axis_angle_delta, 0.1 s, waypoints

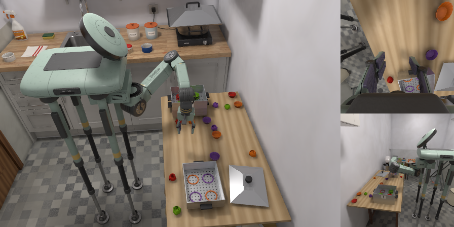R 511 -121 285, -1 0 -100, 98 -22 -1, 61. Base. Camera 429 -1138 1311, 0 75 -66, 100 -4 -4

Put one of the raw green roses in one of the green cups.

position: -1.0 -8.3 -0.9; rotation: -0.13 -0.04 -0.99 4.3
base: 0.0 0.0 0.0
